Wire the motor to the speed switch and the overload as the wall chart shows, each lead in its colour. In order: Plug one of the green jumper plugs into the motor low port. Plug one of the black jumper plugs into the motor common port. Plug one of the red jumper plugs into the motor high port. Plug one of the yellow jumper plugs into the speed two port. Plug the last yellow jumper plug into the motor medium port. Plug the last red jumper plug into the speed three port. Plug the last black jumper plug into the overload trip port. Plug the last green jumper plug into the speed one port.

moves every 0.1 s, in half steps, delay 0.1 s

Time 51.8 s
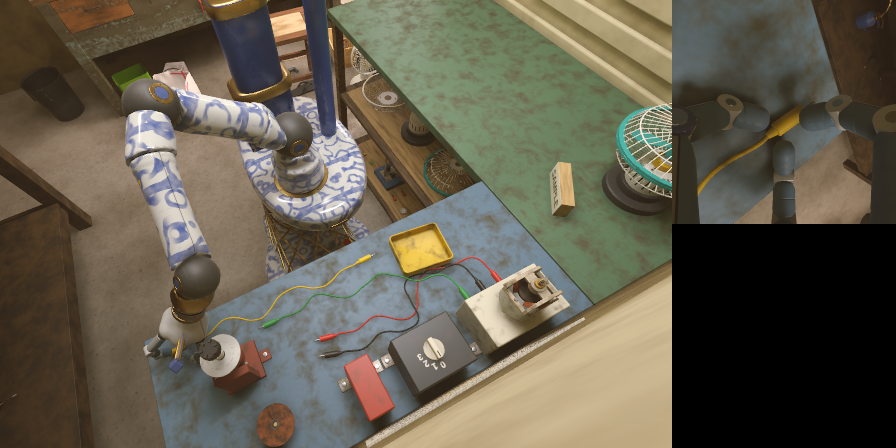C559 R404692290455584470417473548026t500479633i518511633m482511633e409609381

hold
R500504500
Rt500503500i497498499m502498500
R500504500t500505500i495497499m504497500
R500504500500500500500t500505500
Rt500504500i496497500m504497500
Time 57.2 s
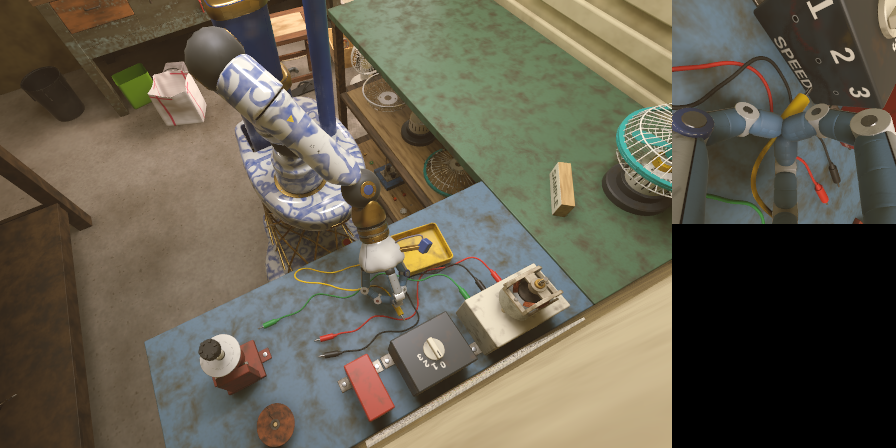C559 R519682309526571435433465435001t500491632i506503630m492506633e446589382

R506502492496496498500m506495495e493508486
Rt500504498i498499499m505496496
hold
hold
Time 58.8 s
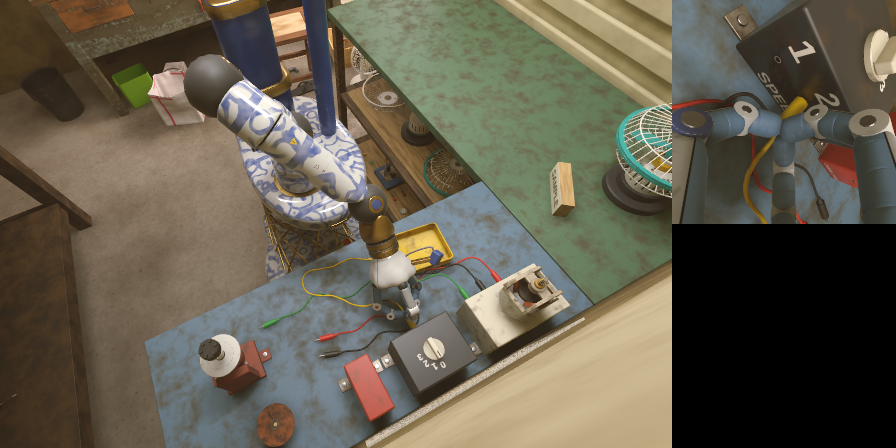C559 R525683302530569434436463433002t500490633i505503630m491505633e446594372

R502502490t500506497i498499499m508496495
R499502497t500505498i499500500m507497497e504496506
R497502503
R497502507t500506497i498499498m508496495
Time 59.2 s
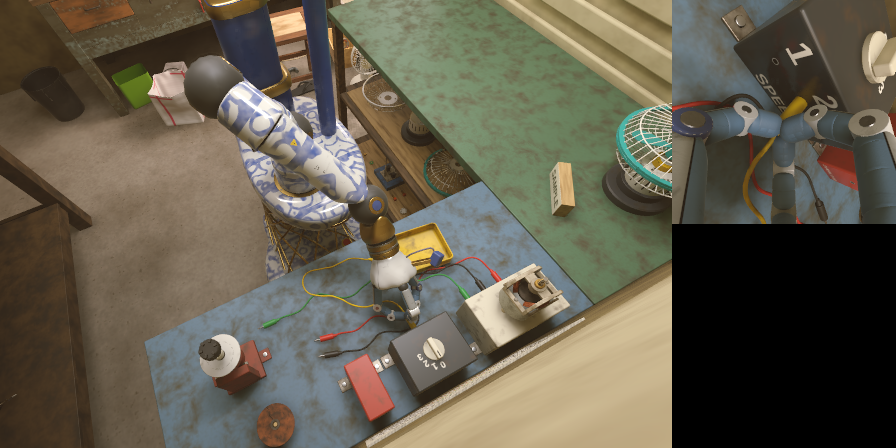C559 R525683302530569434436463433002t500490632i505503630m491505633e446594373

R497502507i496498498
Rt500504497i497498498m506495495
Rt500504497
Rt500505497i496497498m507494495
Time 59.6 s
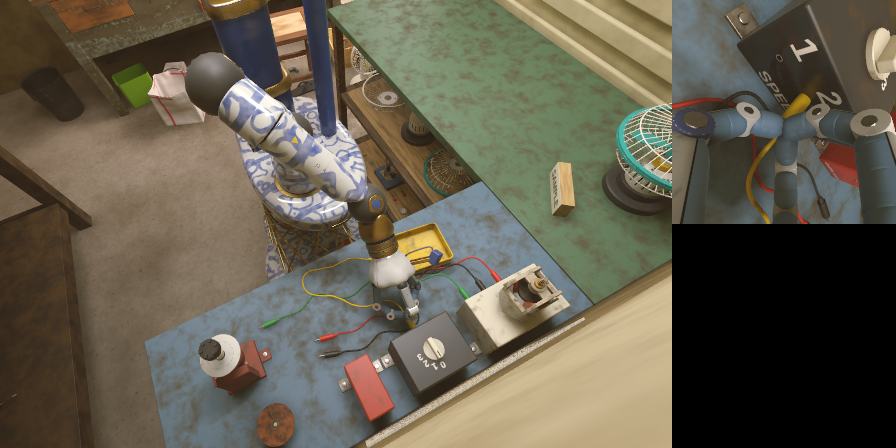C559 R525683303530569434435463433001t500491633i506503631m493506633e446593374

Rt500506496i495497497m507494494
Rt500504497i496498498m506495495
Rt500499498i501501500m500498497
Rt500494500i507504502m494501499
Rt500493500i508505502m493502499
R500498500t500494501m492502501
Rm495502501
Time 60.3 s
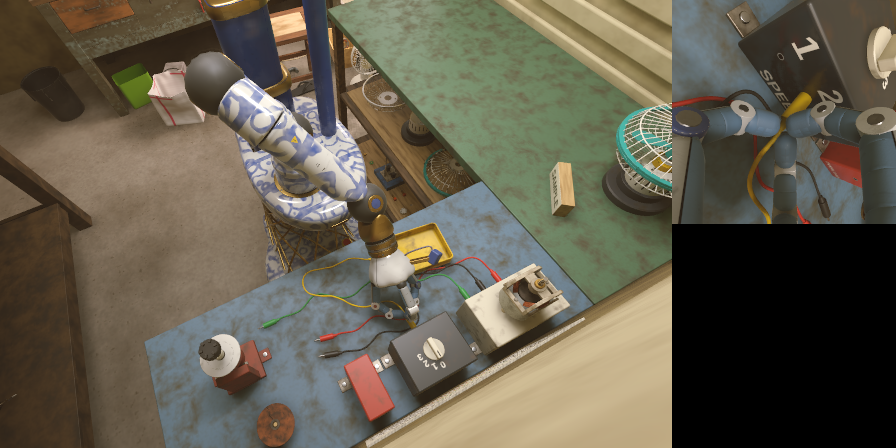C559 R524683303530569434435463433010t500486632i511506632m489507632e446593374

Rm498501500
hold
R496496505504498502500m501500500
R492490512507492503500
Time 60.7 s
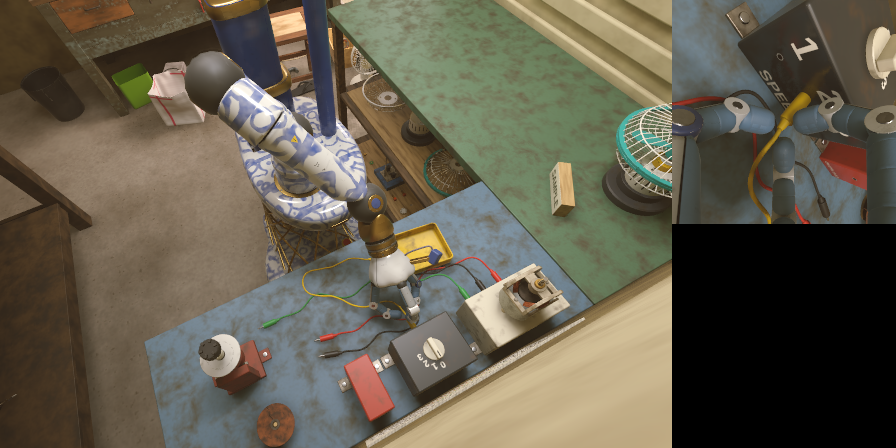C559 R524683303530569434436463433017t500483633i514508633m485508632e446593375

R486486520513484506500
R483482523515476509500i501500500
R480482524519472511500t500496500i504502500m496502500
R479484526520472514500
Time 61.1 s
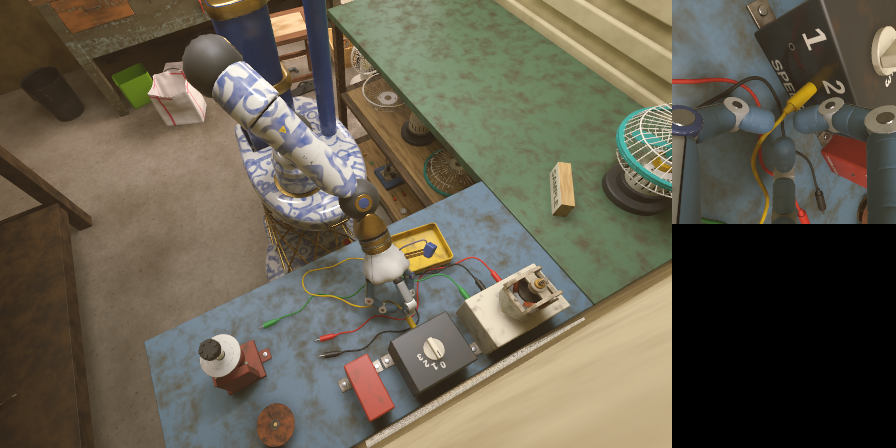C559 R522681307533575443444466424017t500483633i514508633m486508633e444590381

R477488527520470514500
R476490528519470516500
R474492528519468516500
R474494528517468517500
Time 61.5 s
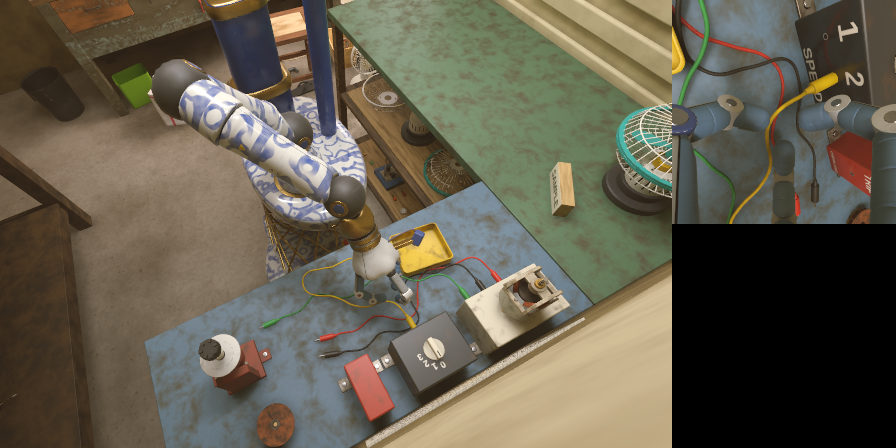C559 R517678314535586463468474409025t500479633i518510633m482510633e426601374

R471494529513466515500
R471496529511464514500
R471498529508464512500
R471498529507464510500
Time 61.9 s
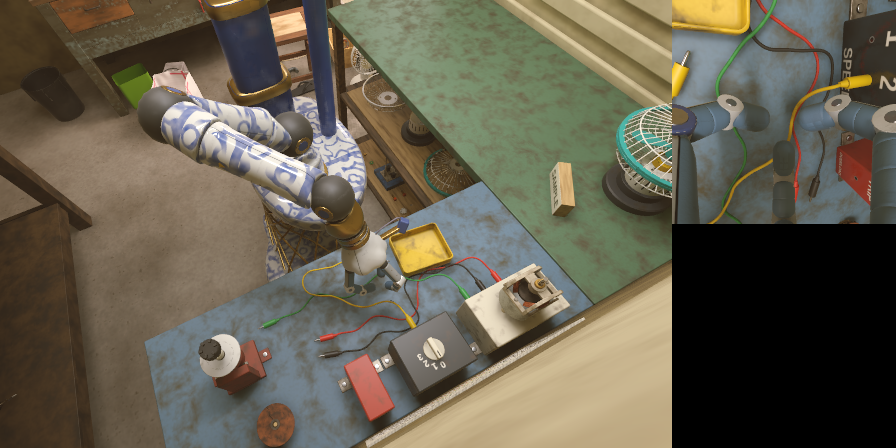C559 R512677319534591478490480403026t500479633i518510633m482510633e420607371

R470500530504462506500e462540491
R469502528503462503500e460544492
R469502528500462500500e458544496
R472502527499464497500e459546499
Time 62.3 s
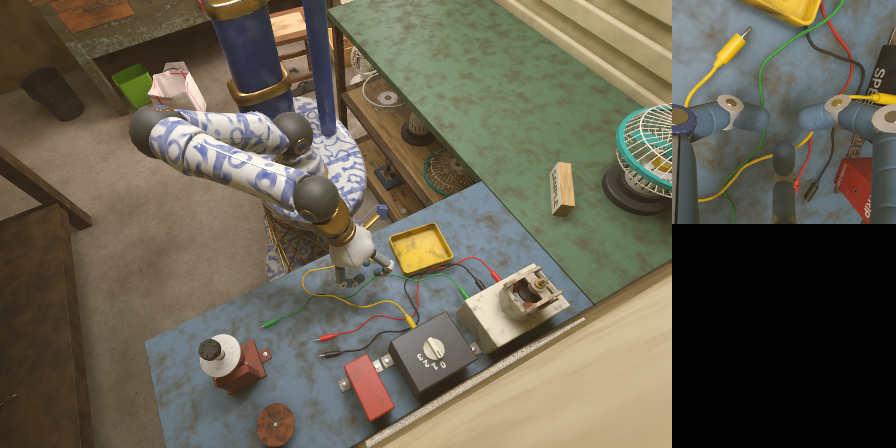C559 R506677326534593489518482403026t500479633i518510633m482510633e412615369

R473506525499464493500
R476508524501464489500
R479508521501464487500
R482510520500466485500
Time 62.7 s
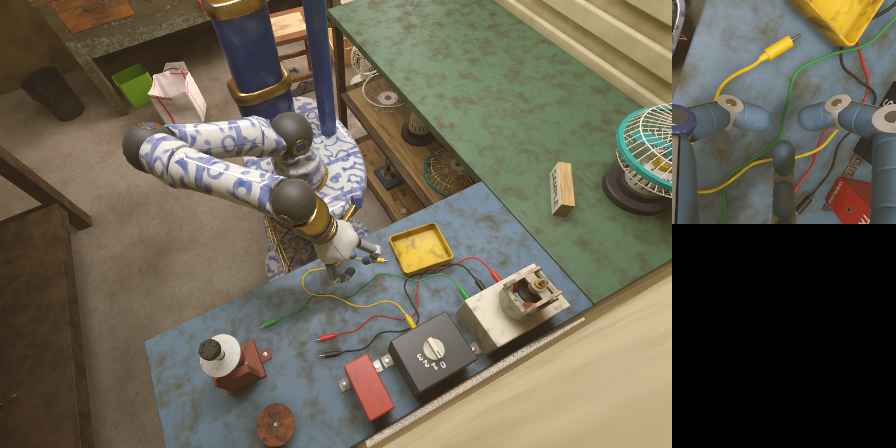C559 R500678332541591498542479412026t500479633i518510633m482510633e403625370

R485514517500468485500e471544504
R491516515502470486500e481526507
R496516509503476488500e492514503
R499512506503484493500e498508499
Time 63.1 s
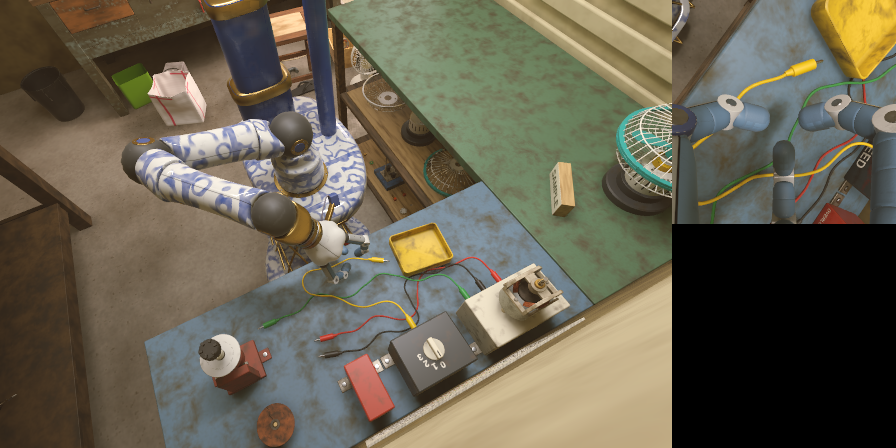C559 R497681336551586511561474425026t500479633i518510633m482510633e396636370

R501508503502490496500e502500496
Re501498498
hold
hold
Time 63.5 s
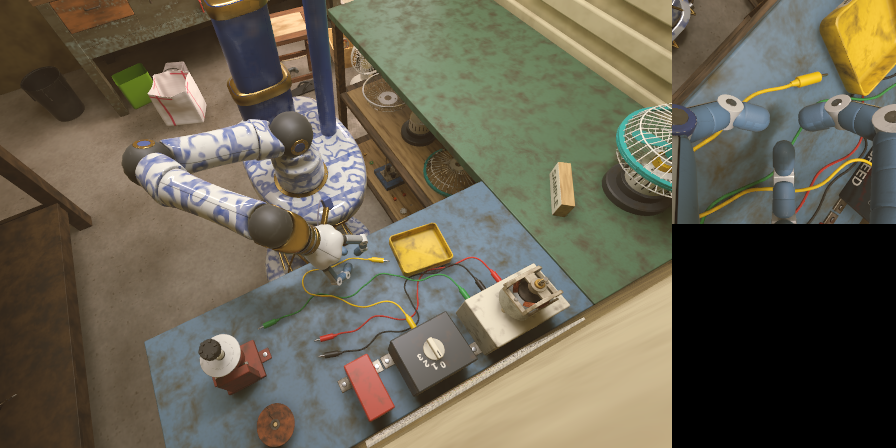C559 R497682337552584515564473429026t500479633i518510633m482510633e396636370

R504500502
R517504506500504500500e510478502
R533512509500510500500e518460504
R548522511501516498500e522458499
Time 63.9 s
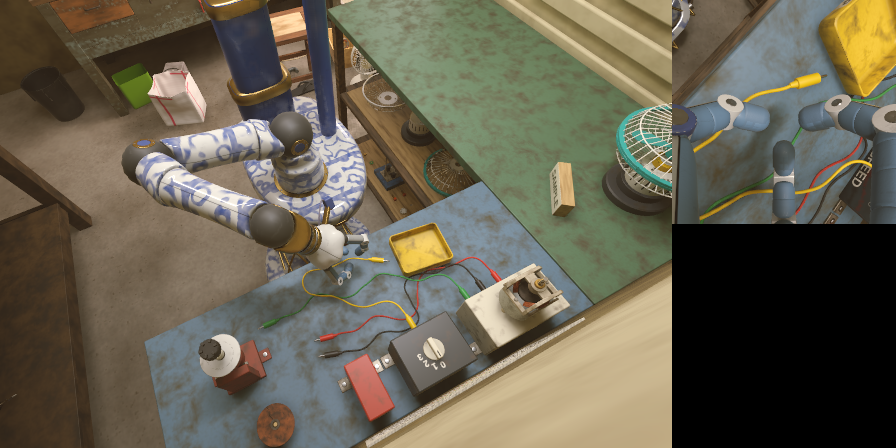C559 R499682337552584514564473428026t500479633i518510633m482510633e397634370

R552530511501520498500e526466492
R542536509499518497500
R530536507499512497500
R514526504
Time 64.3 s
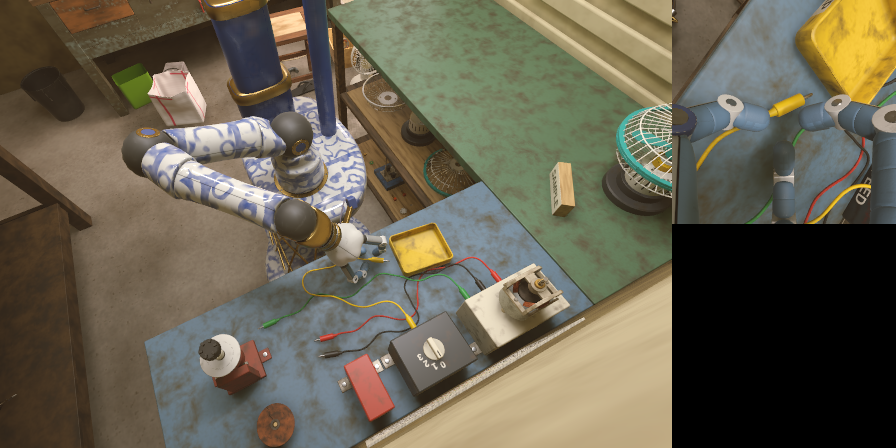C559 R509688339554584508554473421026t500479633i518510633m482510633e402627369

R505516503
R502508501
hold
Rt500499500
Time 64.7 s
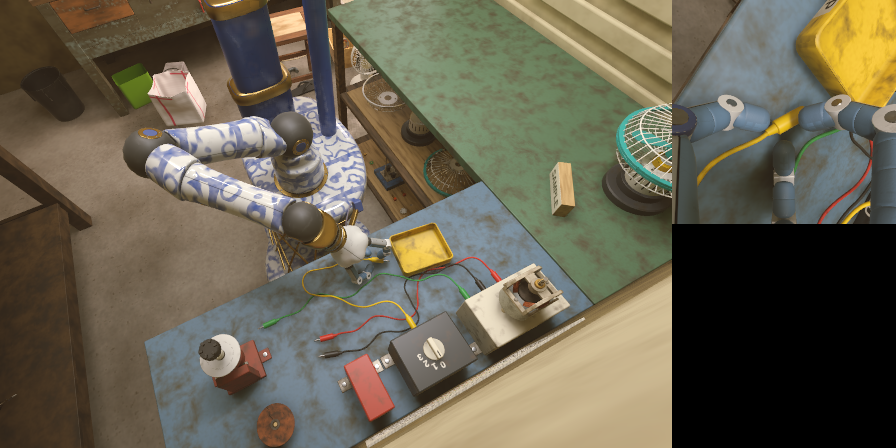C559 R510692340555583507552473419025t500480632i518510633m482510632e403626368

hold
Rt500503501i497499500m502499500
Rt500504501i495497500m504498500
Rt500504501
Rt500504500i495497500m504497500
Rt500504500i495497500m504497500
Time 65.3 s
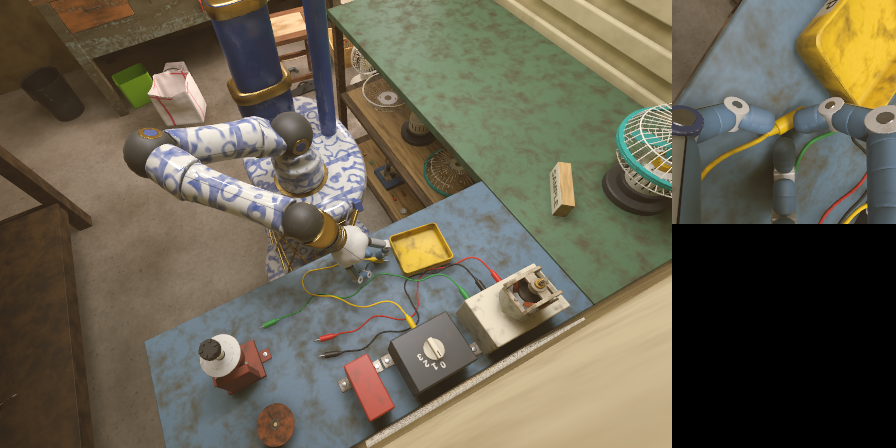C559 R510692340555583507552473419016t500484633i513508633m486508633e403626368

Rt500504500i495497500m504497500
Rt500504500i499500500m504498500
Rt500499500m505498500
Rt500501499i497497498m503499498
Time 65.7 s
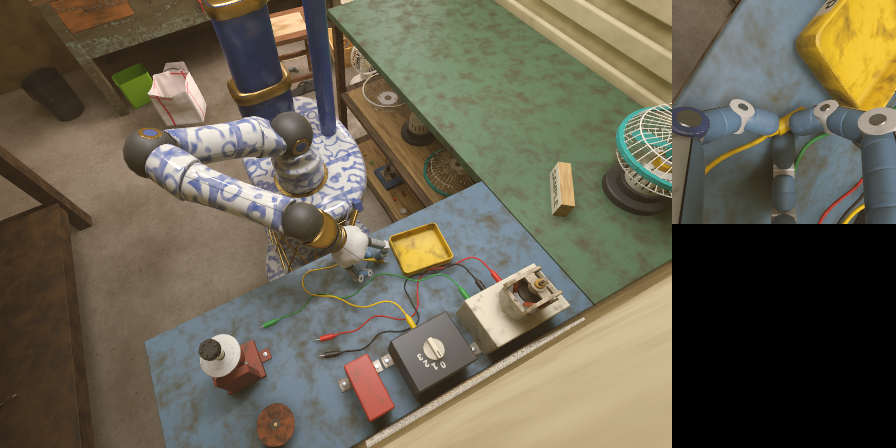C559 R510692340555583507552472419010t500487633i511507633m489507633e403626368

Rt500503497i495496496m504497495
R500500500i495497497m504497496
R496496498i497498499m504497496
R492490498m505496496
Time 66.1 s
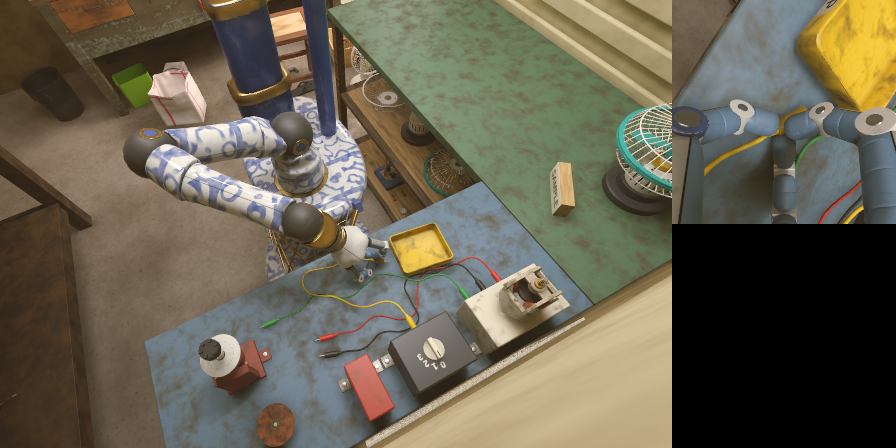C559 R510692340555583507552472419007t500487632i507504630m489507633e403626368

R487480499i500500501
R487470499t500504498i499500500
R489464499
R491464500t500502499i498499499m502499499
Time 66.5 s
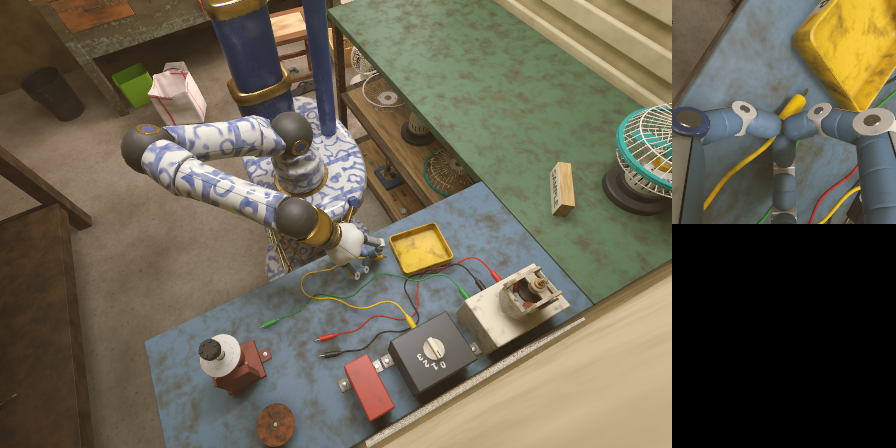C559 R508688339555583507552472419003t500489631i507504631m492505631e402626370

R496476500t500502499i497498498m503498498
Ri498499500m502498499
Rt500501500i499500500
R500500500t500502500i499499500
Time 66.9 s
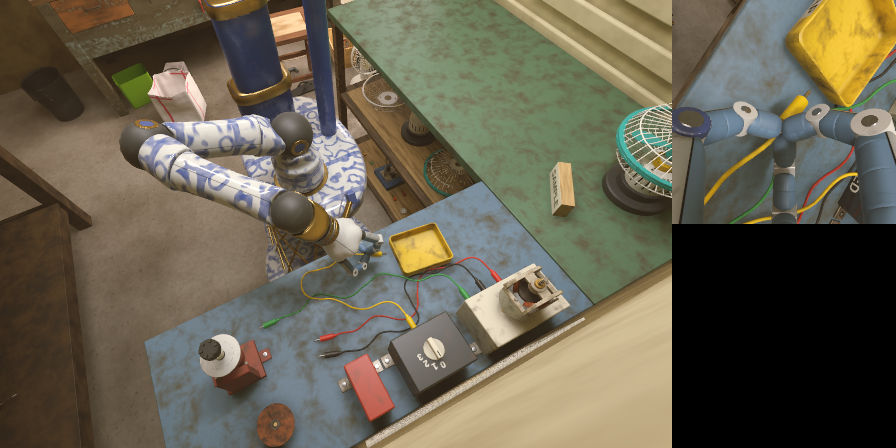C559 R507684339555583507552472419002t500490631i506503630m492505631e401625372

Rt500503499i498499499m503498498
Rt500502499
Ri499499500m503498499
R500490500499504502500t500502499i498499499m504498498
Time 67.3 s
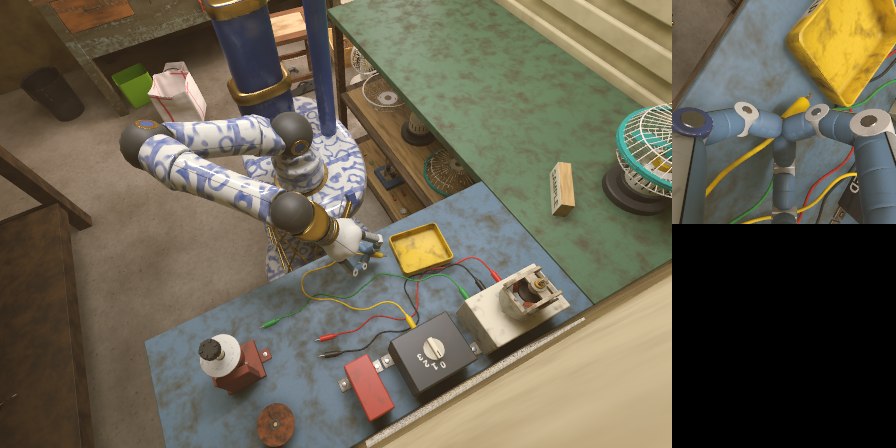C559 R507684339555583507552472419001t500490632i506503631m492505632e401625372

R502476501500510504500t500503498i497498498m504497497e508480510
R513450501500516509500m504497497e525454514
R526424501500522515500e551424519
R542408504500526520500e573406523
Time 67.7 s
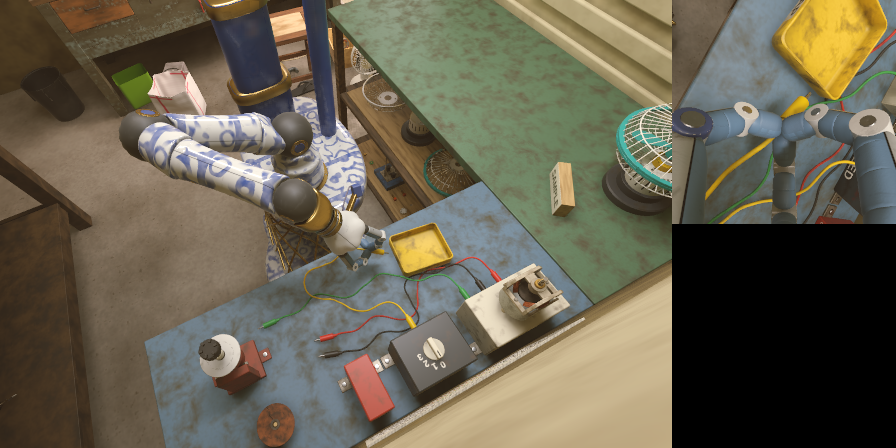C559 R509674339549587501545475414001t500490632i505503631m492505632e406615375

R556408508501528521500t500504498i497498498m505497497e587408523
R565414508503530517500i496498498m506497496e593416523
R573420509503532512500t500505497i495497497m506496495e599426524
R580434508502532510500m507496495e602436527
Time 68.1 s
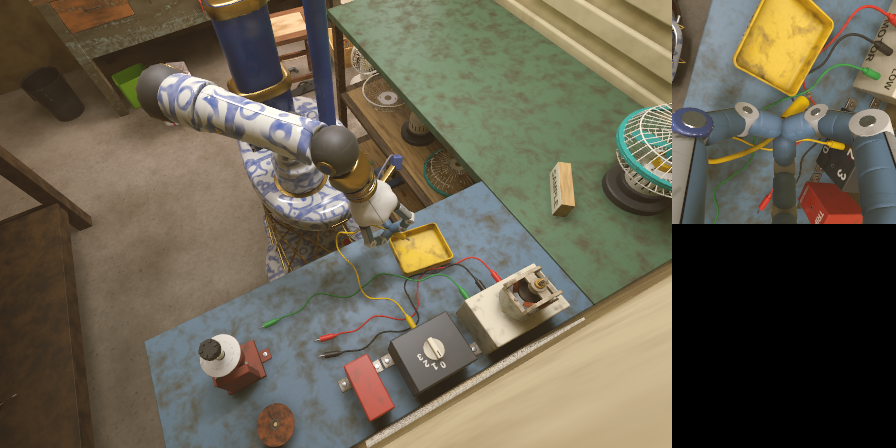C559 R520658340538592494530481407001t500490632i505503631m492505632e421601379

R587450507500534504500t500505497e603444530
R590470506498536499500e598456532
R590490506496536494500
R589510504494534489500
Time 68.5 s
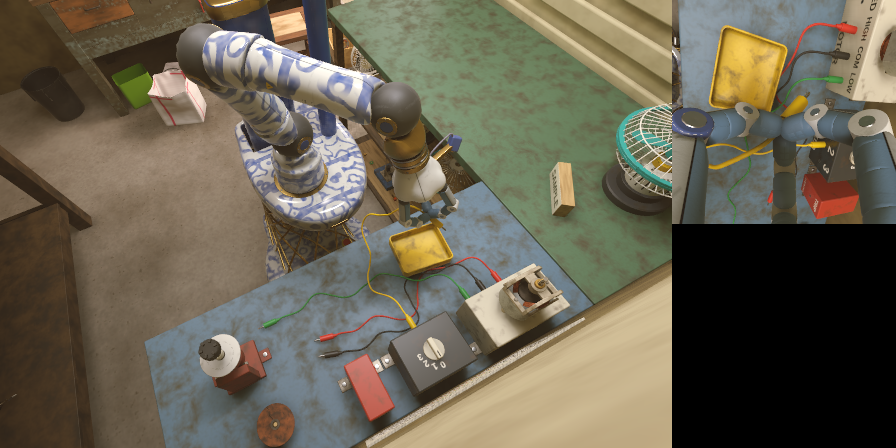C559 R538649341532594485507482402000t500491632i505503631m492505632e442589385

R585528502492532485500
R580542499489530482500e569484536
R573552499485528480500e561492526
R568562496483526479500
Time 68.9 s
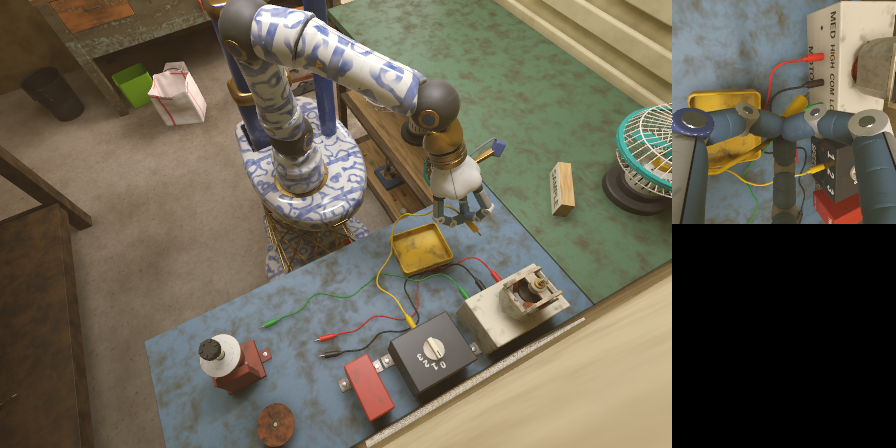C559 R556655342536589471482476405000t500491632i505503631m492505632e460584394

R562568494481526478500
R556574493481524480500e550512468
R552580493480522482500e547526436
R546580491480520482500e544546395
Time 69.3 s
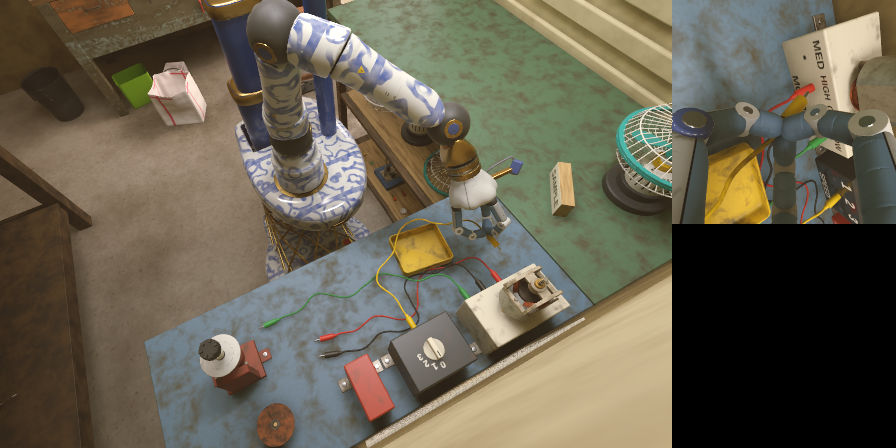C559 R568668340540578453460468414000t500491632i505503631m492505632e471585392

R542574486481518484500e538574361
R536558484483514485500e532592356
R525538483486512487500e524588386
R512520488491508491500e513562429
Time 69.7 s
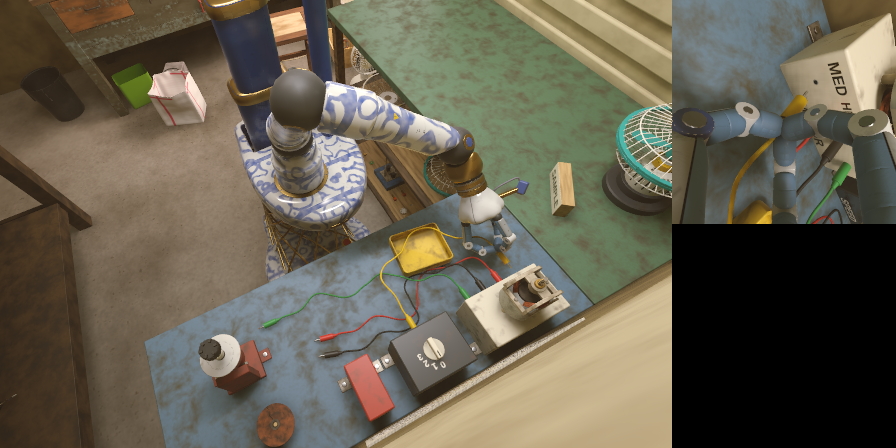C559 R577682336541566437446462425000t500491632i505503631m492505632e481602362

Re506532468
R501504498m506496496
Rt500504498i497498498m505496497
hold
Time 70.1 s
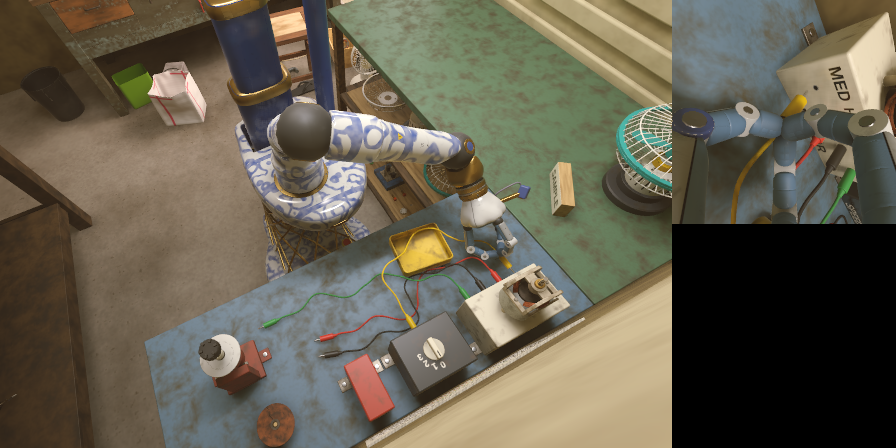C559 R578683335541564435444462426000t500491632i505503631m492505632e481606358

hold
R501504498491506496500e509544462
R502504496483512490500t500503498i498499499m503497497e517596424
R504502491486510491500m504497497e513592433
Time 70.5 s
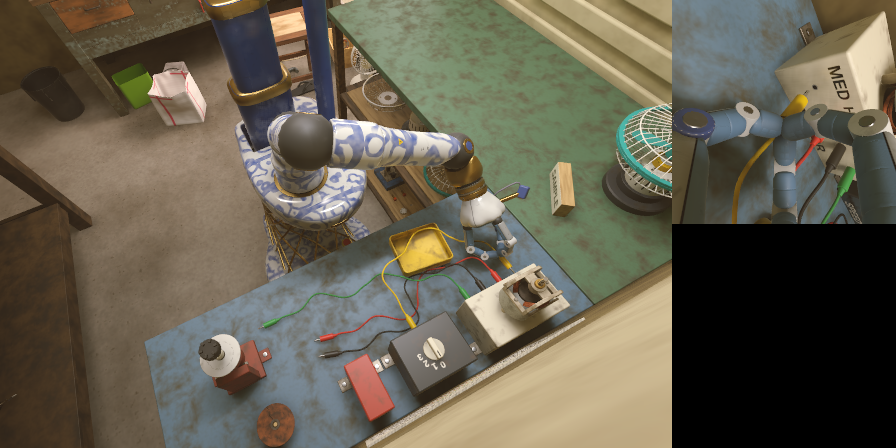C559 R578683335541561432442460429000t500491633i505503631m492505633e482609355

R505500489i497498498e507554466
R505498489496502498500t500504497i496498497m505496496e504530482
R506500487e502524486
R508500482m506496496e500524487
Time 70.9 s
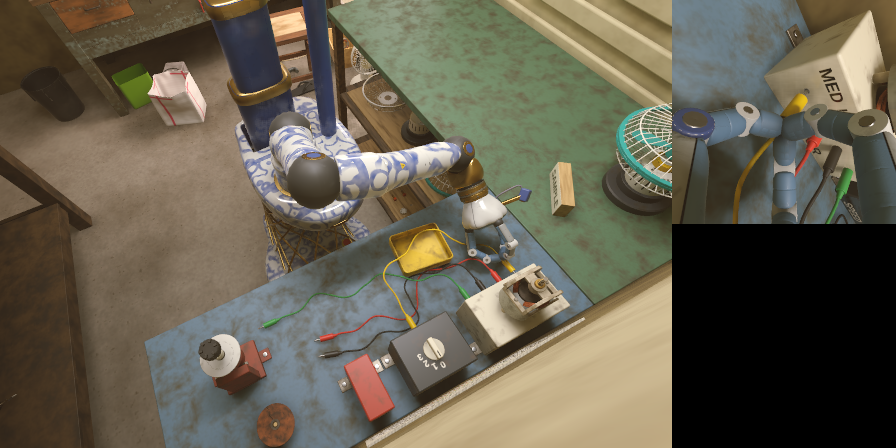C559 R579683333540556428438459433000t500491633i505503631m492505633e484623346

R512502475t500505497i495497497m507496495e500526487
R511500472t500506497e500526487
R511500472t500507496i495497497m509496494e500524487
Re500516491
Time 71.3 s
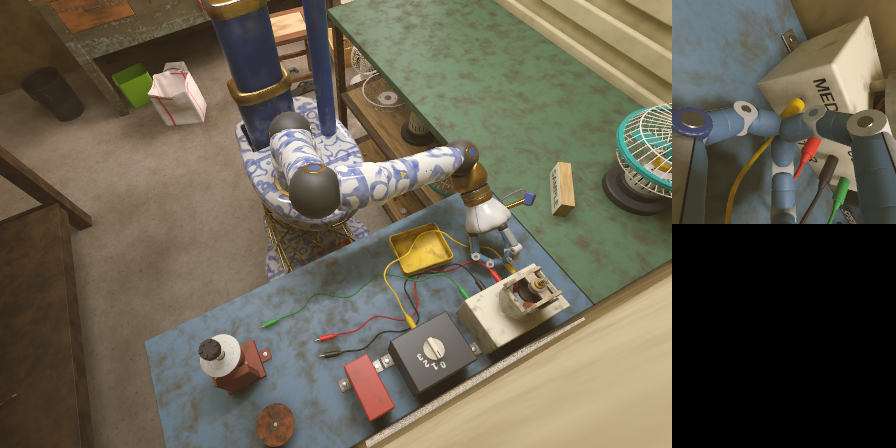C559 R581683330540556428438459433002t500489633i504502630m490505633e484628343

Rt500506497i497498498m508496496
R501504494i498499499m507497497
R497504501i497498498m508496496
R496504505
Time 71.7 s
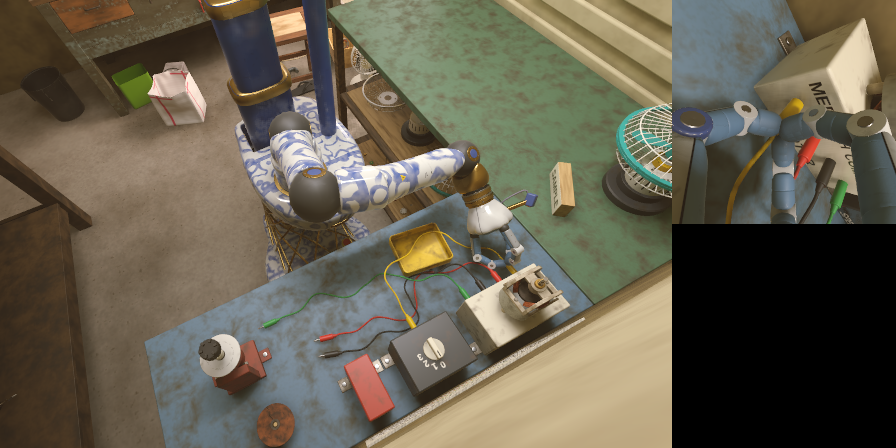C559 R581683330540556428438459433002t500490633i505503631m491505633e484629342

R496502505t500507496i495497497m509495495
R496502505i494497496m508495494
Rt500507495
Rm508495493
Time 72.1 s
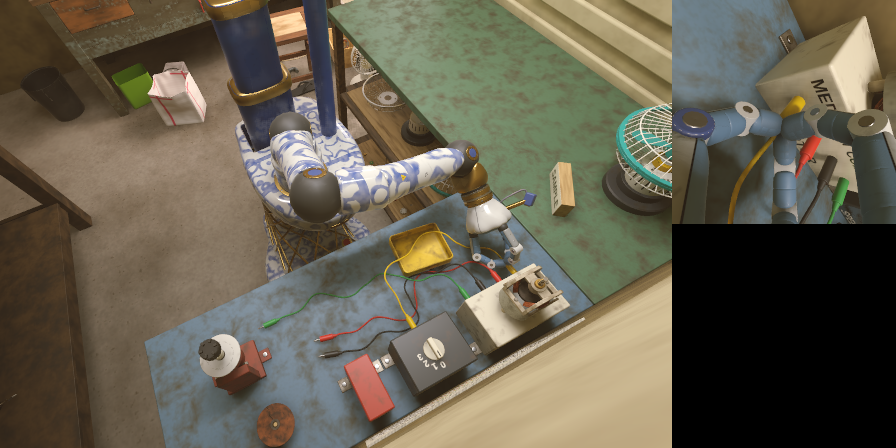C559 R581683330540556427438459434001t500490633i505503631m492506634e484629342

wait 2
Rt500503496i497498497m505496495
Rt500498498i504502500m498500498
Rt500494499i508505501m494502499
Rt500493501i509505502m493503500
Rt500495501m493503501
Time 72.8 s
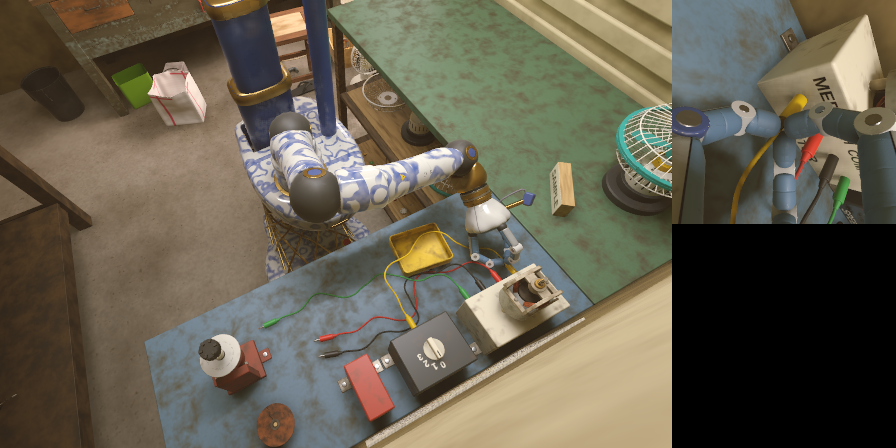C559 R580683330540556428438459433011t500485632i511506632m489507632e484629342

Rm495503501
Ri501501500m496502501
R497498501502500501500
R490490511505504503500
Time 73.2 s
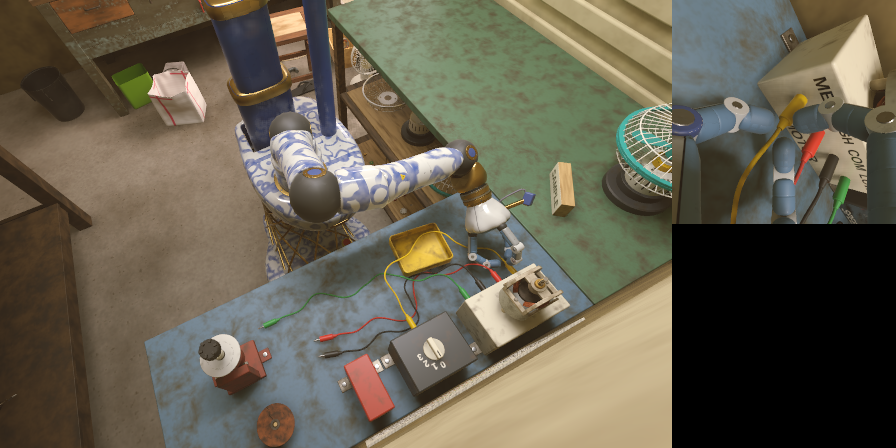C559 R580683331540556428438459433018t500483633i514508633m484509633e483629342

R480478524509510504500
R461460541515516507500m500501500
R444448554520520509500t500497500i503502500m498501500
R433442559524522511500t500496500i504502500m498501500
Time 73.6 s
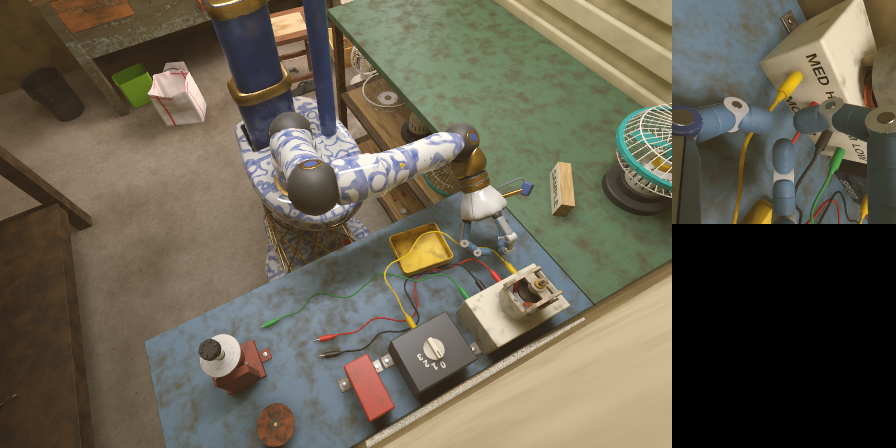C559 R574677337532563430434462435019t500483633i514508633m483510633e483625344

R428442559524522509500e475450526
R426442556524522509500e460428543
R423444552523522506500e447412562
R422446550523524506500e438410573
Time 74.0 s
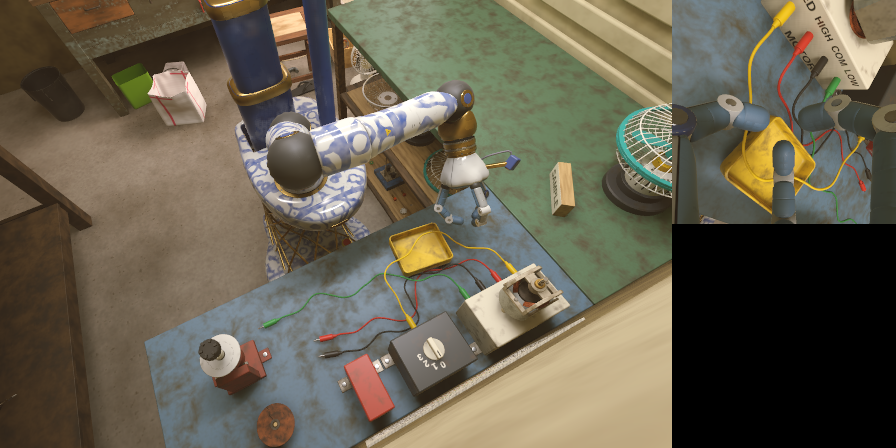C559 R559666349518576437427468440026t500479633i518510633m482510633e477614350

R417448545523526506500e432420576
R413450541524526505500e424432579
R411452536525528503500e421446576
R407458525523530502500e420460569
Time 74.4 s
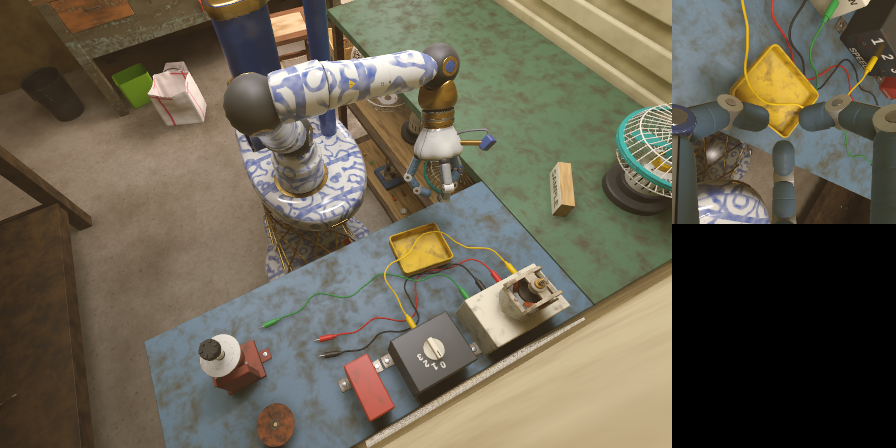C559 R538654359504586450416476451026t500479633i518510633m481510633e457595369

R404464517522532501500e420472562
R403472504520534500500e422482559
R408480490517536501500e428488559
R411492472513538501500e438490562
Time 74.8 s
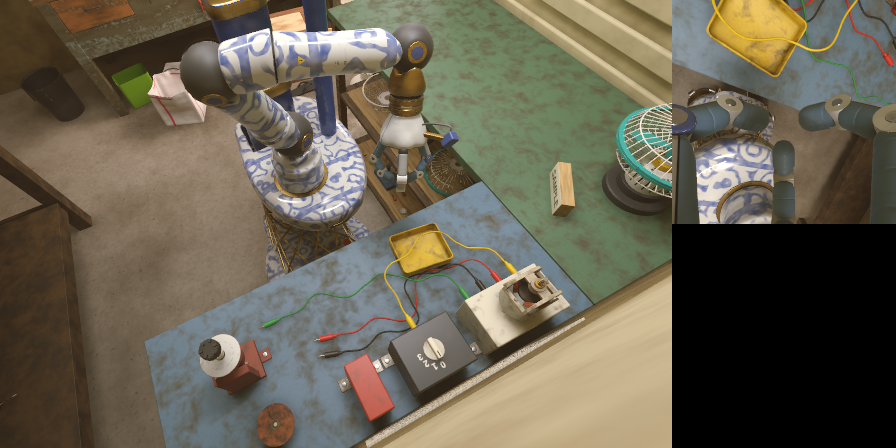C559 R518649361495593462407482469026t500479633i518510633m481510633e441591381

R415502456509538500500e451490568
R423514438502538501500e473484571
R433526425497536503500e503476574
R446536417494534504500e531472561
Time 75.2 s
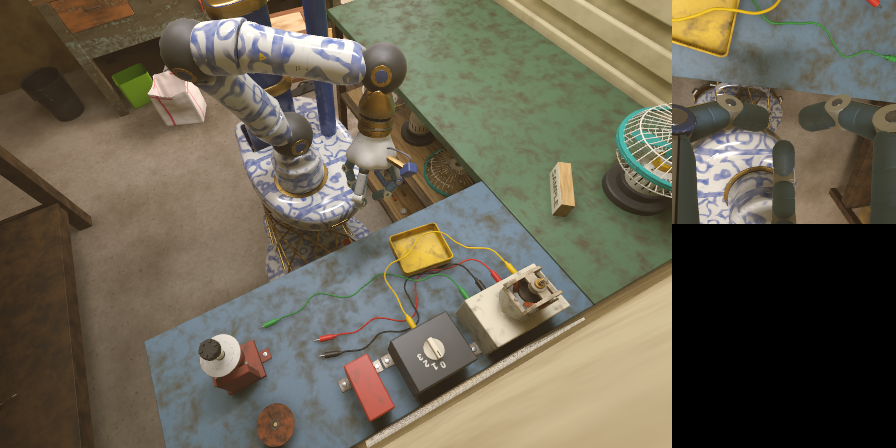C559 R502651349485594468402482494026t500479633i518510633m481510633e434588395

R457542412491532505500e551476537
R466546407490528507500e576478522
R474548409490526508500e605476525
R484542426490520507500e632478539
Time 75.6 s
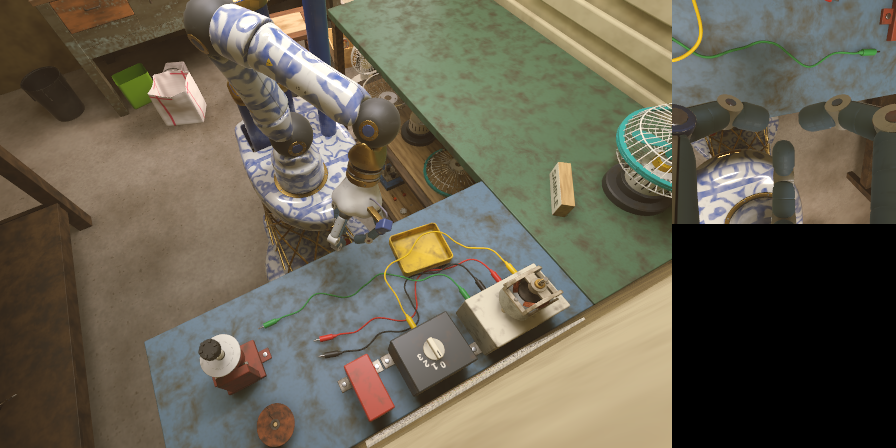C559 R494660333475592468403479514026t500479633i518510633m481510633e444584400

R490532440489516506500e668490565
R493526444489512506500e683512561
R496532437488514508500e671534520
R495546421488516508500e649550474
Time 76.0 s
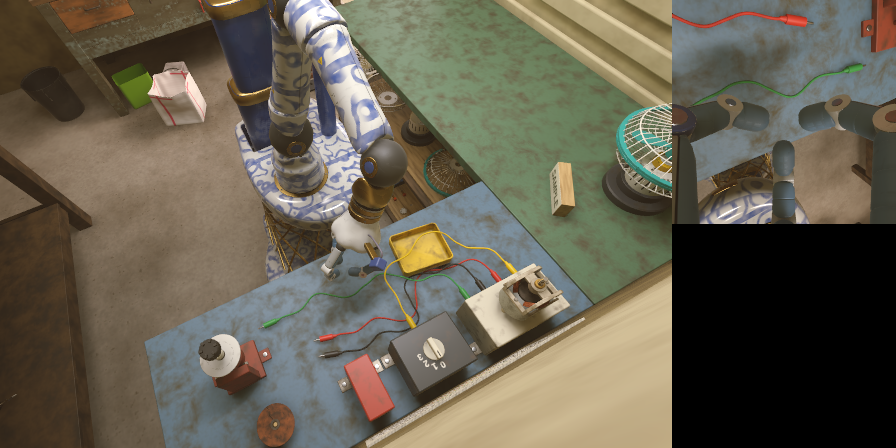C559 R492667320467588466407476527026t500479633i518510633m481510633e478582411

R497556412489520510500e632562444
R497560417488520512500
R497552435490518508500
R498536457493514506500
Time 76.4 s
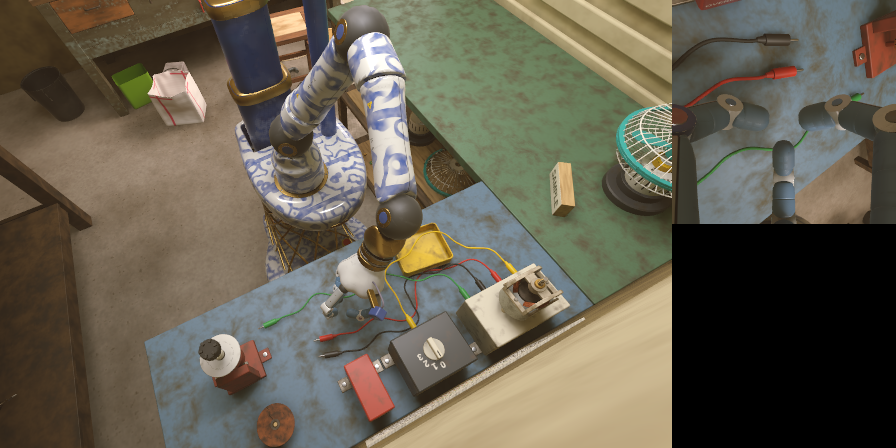C559 R490679302454582466415471544026t500479633i518510633m481510633e510598399

R501520478496508505500
R502508492
R501502498498500499500
hold
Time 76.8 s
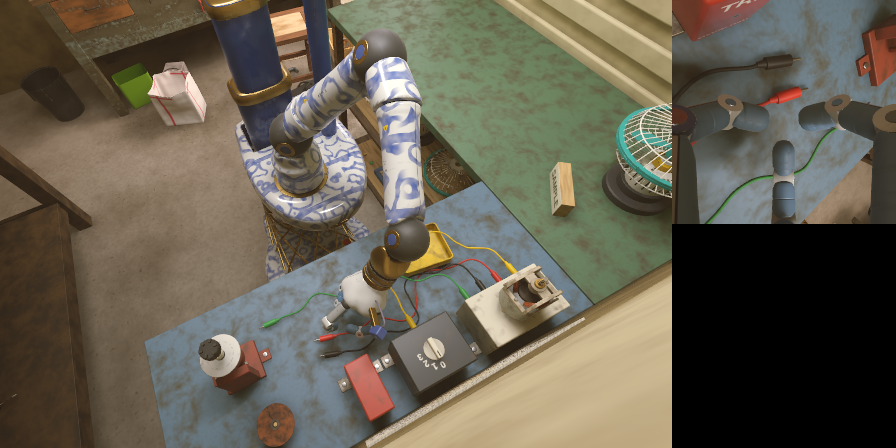C559 R490682299451581467418470548026t500479633i518510633m481510633e513602396

hold
R489508495500502500500
R480518491500506500500
R475528486500508500500
